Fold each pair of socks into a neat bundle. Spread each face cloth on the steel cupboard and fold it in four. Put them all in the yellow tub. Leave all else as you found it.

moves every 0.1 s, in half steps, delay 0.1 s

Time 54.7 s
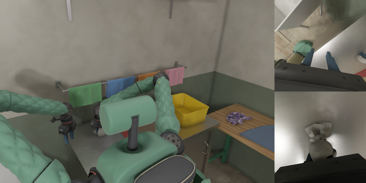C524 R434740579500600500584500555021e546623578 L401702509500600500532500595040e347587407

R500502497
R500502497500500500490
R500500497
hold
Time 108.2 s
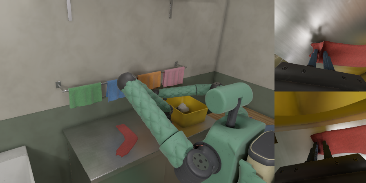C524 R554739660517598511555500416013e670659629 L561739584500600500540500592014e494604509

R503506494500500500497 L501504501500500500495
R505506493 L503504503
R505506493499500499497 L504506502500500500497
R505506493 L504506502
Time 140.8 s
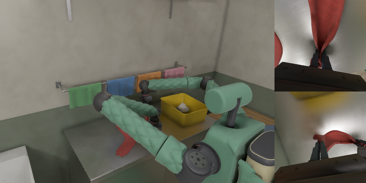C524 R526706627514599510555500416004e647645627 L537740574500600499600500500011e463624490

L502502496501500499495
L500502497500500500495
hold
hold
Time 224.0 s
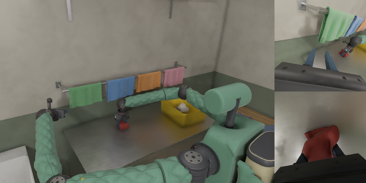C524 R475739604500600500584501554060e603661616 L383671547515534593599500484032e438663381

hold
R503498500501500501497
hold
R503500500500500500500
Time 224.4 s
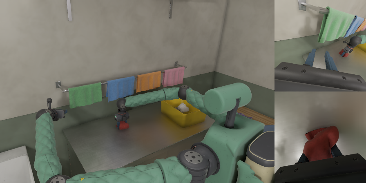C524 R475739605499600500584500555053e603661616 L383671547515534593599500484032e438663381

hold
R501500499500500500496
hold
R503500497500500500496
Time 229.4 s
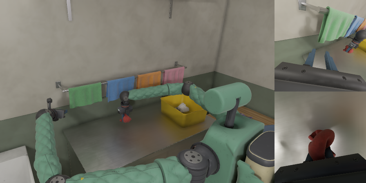C524 R485721608500600500584500555023e614652620 L383671547515534593599500484032e438663381

R572442534e538492511
R578446537500502500500e542496513
R578452537e543500512
R581458540e542500510
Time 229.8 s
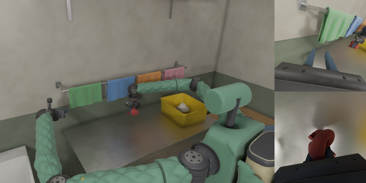C524 R500710616499600500584501554023e630646624 L383671547515534593599500484032e438663381

R585462542
R586468543499502499500
R586466543
R586468543e544506506
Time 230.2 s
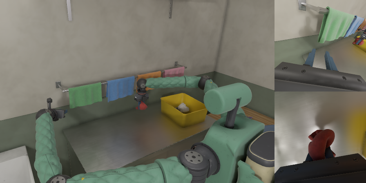C524 R518702626500600500585500553023e648644627 L383670547515534593599500484032e438663381

R586470546500502500500e545506505
R587474544e544508503
R587478544e542510502
R589480549500502500500e540514502
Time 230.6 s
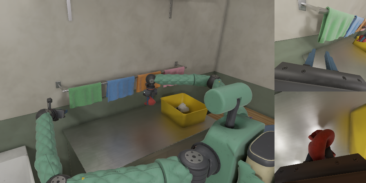C524 R536696636499600500585501553023e666642628 L383671547515534593599500484032e438663381

R586486549e538514500
R587490550
R589492552501502499500
R589498552500504497500
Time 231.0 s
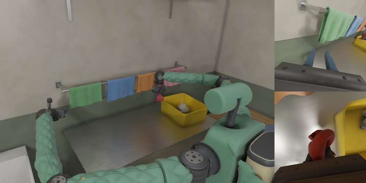C524 R551694645499600500586501552023e679643627 L383671547515534593599500484032e438664382

R586504551e530516497
R584508553500502500500
R583510554500502500500
R584514556500504500500
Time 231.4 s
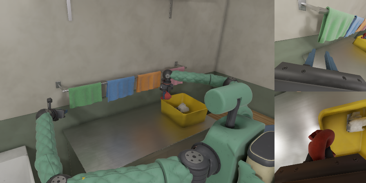C524 R569695657500600500586500550023e694646624 L383670547515534593599500484032e438664382

R581520556e517520498
R569538548500502500500e504520502
R554556540500502500500
R532578525
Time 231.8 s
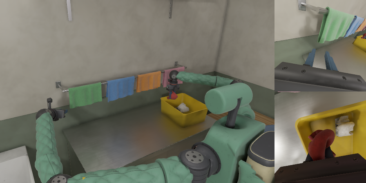C524 R585703669499600499587501548023e707651621 L383670547515534593599500484032e438664382

R515594513501502499500
R505600506e461536517
R504598502e458530517
R501594499 Le490506545
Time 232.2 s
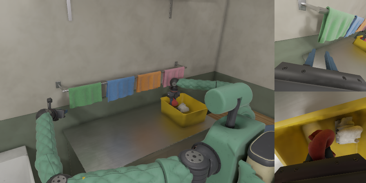C524 R587721671500600500588500548023e708656621 L383671548515534593599500484032e438664382

R503588497
R503568497
R503546497
R501520499
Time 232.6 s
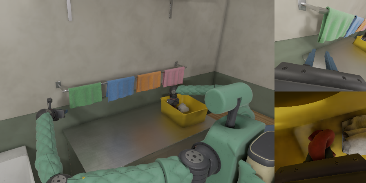C524 R587738671500600500588500548023e707662622 L383671547515534593599500484032e438663382

R501508499500500500516
hold
R503506500
hold
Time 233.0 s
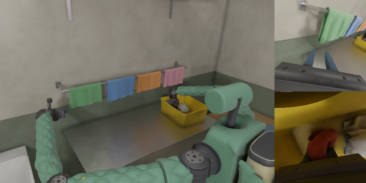C524 R587738671500600500588500548039e706662622 L383670547515534593599500484032e438663382

R503504500499500501520
hold
hold
hold
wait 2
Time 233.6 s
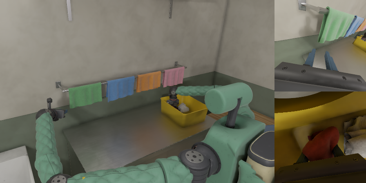C524 R587738671500600500588500548059e706662622 L383671547515534593599500484032e438663382

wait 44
R504504499500500500519
hold
hold
hold
R504504499499500501520
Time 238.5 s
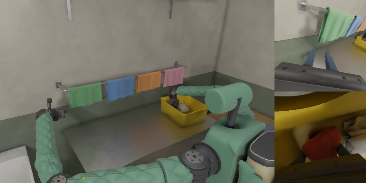C524 R587738671500600500588500548078e706662622 L383671547515534593599500484032e438663382

hold
hold
hold
hold
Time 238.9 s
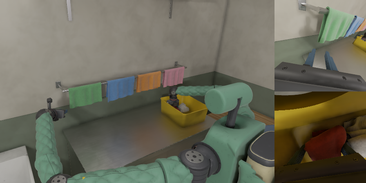C524 R587738671500600500588500548098e706662622 L383671547515534593599500484032e438663382

hold
hold
R503492500
R503478500
R504458502
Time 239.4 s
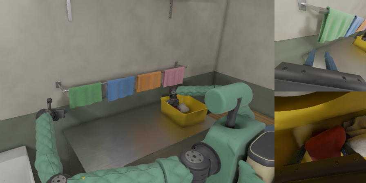C524 R587737671500600500588500548098e706662622 L383671547515534593599500484032e438663382

R506444500500500500500
R510438499
R514442498500500500492e473488509
R519444496e479482506
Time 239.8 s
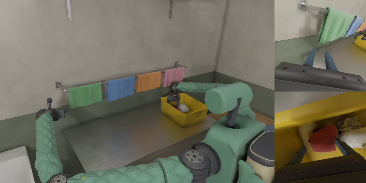C524 R588725672500600500588500548098e708659622 L383670547515534593599500484032e438663382

R523446495
R523456495
R519470496
R513486499
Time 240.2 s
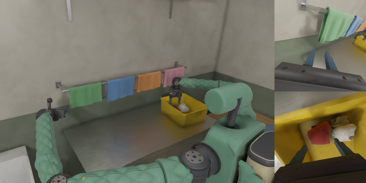C524 R592715671500600500588500548090e712656620 L383670547515534593599500484032e438663382

hold
hold
R501500499
R504500499500500500494
R513500502
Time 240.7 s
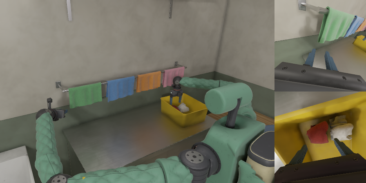C524 R593714671500600500588500548090e713655619 L383671547515534593599500484032e438663382

R522500507500500500482
R533500515
R543502520500500500487
R547504522
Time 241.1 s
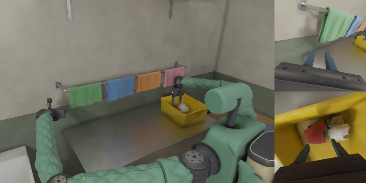C524 R597714673500600500588500548072e716656618 L383670547515534593599500484032e438663382

R549504520500500500485
R545506519
R545510519500500500489e487506507
R540520517e480506511
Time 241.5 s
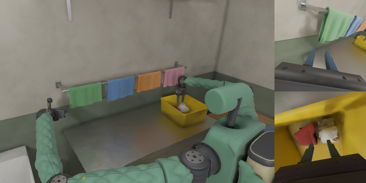C524 R607715678500600500588500548034e723658615 L384670547515534593599500484032e438663382

R535530514500500500495e480508511
R524542508
R511548503
R504550499
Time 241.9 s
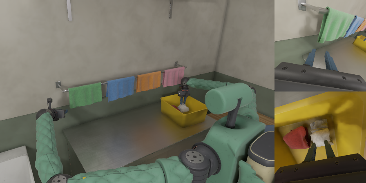C524 R613722681500600500588500548028e725660614 L384670547515534593599500484032e438664382

R501548499
R501540499
R501530499501500501507
R501516499
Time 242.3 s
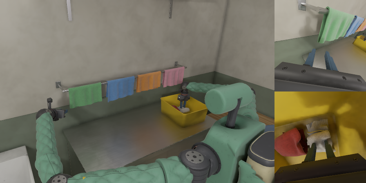C524 R613730681500600500588500548028e725662614 L383670548515534593599500484032e438664382

hold
hold
R501502499500500500508
hold
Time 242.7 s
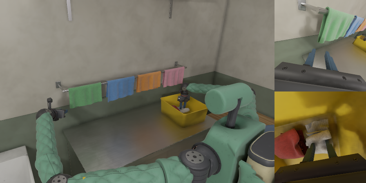C524 R613732681500600500588500548035e725662614 L384670547515534593599500484032e438664382

R503502497500500500507
hold
R501502499500500500508
R501502499
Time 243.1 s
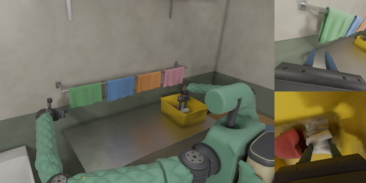C524 R613732681500600500588500548050e725663614 L383670547515534593599500484032e438664382

R501500499
R501488499
R501476499
R503458497e461486520
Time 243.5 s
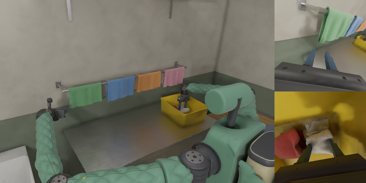C524 R613731681500600500588500548058e725662614 L383670547515534593599500484032e438664382

R502448496500500500496
R496440493
R492442488500502500492
R485448481
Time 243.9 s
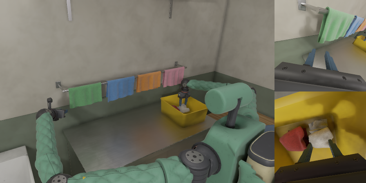C524 R613720680499600500588500548050e726659614 L384670547515534593599500484032e438663382

R481454477
R482464478
R487474482
R495486488
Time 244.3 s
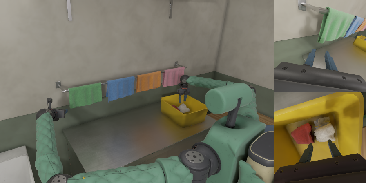C524 R609711676500600501588500547050e724657614 L383670547515534593599500484032e438663382

R500496494
hold
hold
R496490493
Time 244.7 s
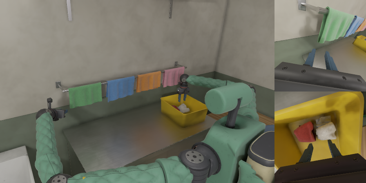C524 R608710676500600500588500547050e724657614 L384670547515534593599500484032e438663382

R488476484500498500496
R474456469e447480525
R461442457
R447436448501498501500
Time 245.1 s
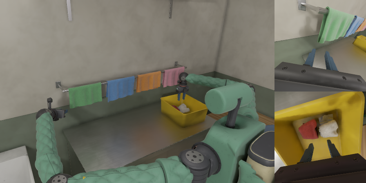C524 R603701670500600501588500548046e722653615 L384670547515534593599500484032e438663382

R440446444503494506495
R432452441508492512500e441482525
R430462439511490515500e442484523
R427466439511488515500e442486523
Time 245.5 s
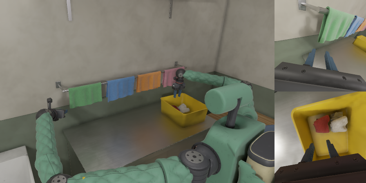C524 R589691658493600506585503553041e717649617 L383671547515534593599500484032e438663382

R426470440512490516497e438488524
R422474439512490516500e434490526
R423478440511490515500e431490526
R420478440511488515500
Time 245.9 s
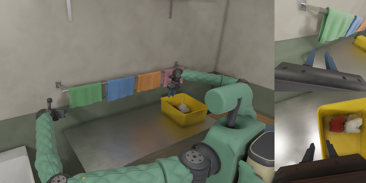C524 R572685645482597513580507560038e710646619 L383671547515534593599500484032e438663382

R420476440509490516494
R419478442511490517500
R420478443512488516500e420488522
R419476444513486518500e419488521
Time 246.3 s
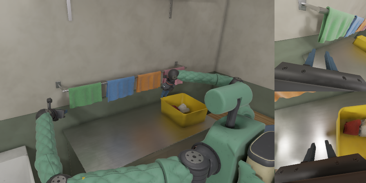C524 R554680632470593519574510567032e699643622 L383671547515534593599500484032e438663382

R416474447515486519500e419494521
R416478450515486522500e417500519
R414476451515486522500e416502518
R413478453516486520500e413504518
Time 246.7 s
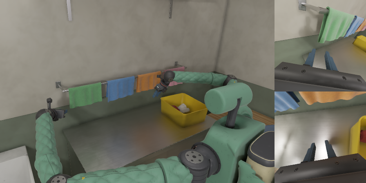C524 R538675623456587524566512574032e691641624 L383671547515534593599500484032e438663382

R413478453516486520500e410502515
R410478453515486522500
R411478457515486522500
R407480458518484522500e403514510
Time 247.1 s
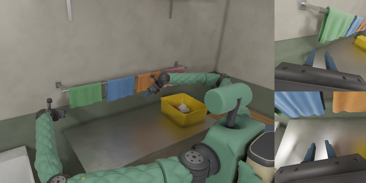C524 R518671613442576528556513582032e677639626 L383671547515534593599500484032e438663382

R407484458518484522500e403514508
R408490460516486520500e402520506
R405492459515486522500e398530504
R405494465516486523500e402538503
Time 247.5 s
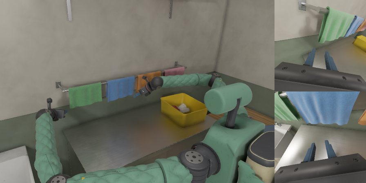C524 R497668604428563530545510589032e661639627 L383671547515534593599500484032e438663382

R405496471516486520500e402540500
R402498476516486520500e398540496
R403498483516486520500e405546495
R403500486516486520500e405548492
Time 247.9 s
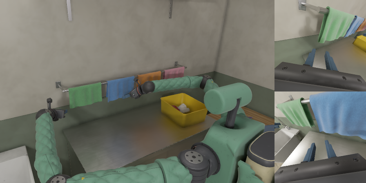C524 R473667597415546527533505594032e640645626 L383671547515534593599500484032e438663382

R413498491513488518500
R435498495511492515500
R460500498507494510500
R484500501
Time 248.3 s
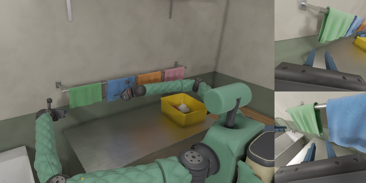C524 R459667595410536525527500596032e630649625 L383671547515534593599500484032e438663382

hold
hold
hold
R494504500 L504500507
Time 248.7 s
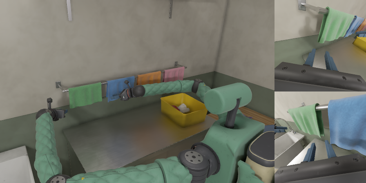C524 R457666596409535524526500597032e628651625 L383670547515534593599500484032e438663381

R486508502 L506502519
R476512503 L510504534
R466514504 L514504544e483506584
R462514506501500501500 L516504550e484506586
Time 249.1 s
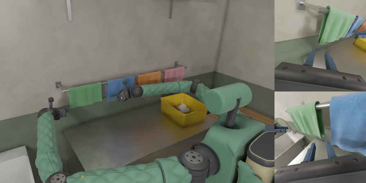C524 R451669596409535524526500597032e623652623 L385672554515534593599500484032e437663387

R463512504501500501497e457520488 L515504549500500500497e485506587
R463514504e443518482 L517506547
R464514506 L517502545
R472510502 L514500536
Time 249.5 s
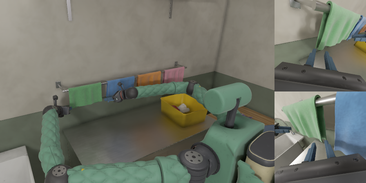C524 R444671598409534524526500597029e618653622 L387673563515534593599499484029e436662393

R483506502 L510500526499500501500
R493504498 L507500513
hold
hold
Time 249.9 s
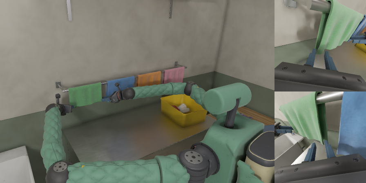C524 R440672598409534524526500597029e614654620 L388673568515534593599500484029e435662398

hold
R499504501 L504500504
R491506502 L505504512
R487508504 L508506517501500501500
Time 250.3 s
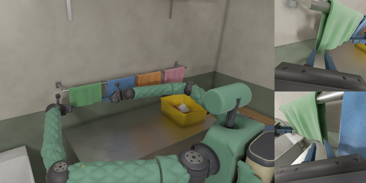C524 R439673598409534524526500597029e613654620 L388673569515534593599500484029e435662398

R483508505 L509506522
R483508505 L511504520
R483508502 L512504519e496510564
R486506502e465518486 L509504516e496510564
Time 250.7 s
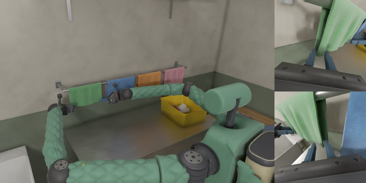C524 R435674600409534524526500597029e610655619 L389675573515534593599500484029e434663402

R490504501e461516484 L509500513e493516563
R496502498e462514486
Re467518487
L503498500
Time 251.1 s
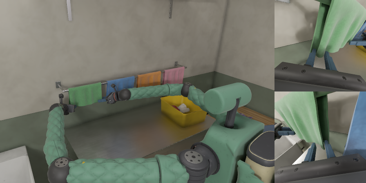C524 R432675600409534524526500597029e608656618 L390676575515534593599500484029e434662404

hold
R503500500
hold
L504498499
hold
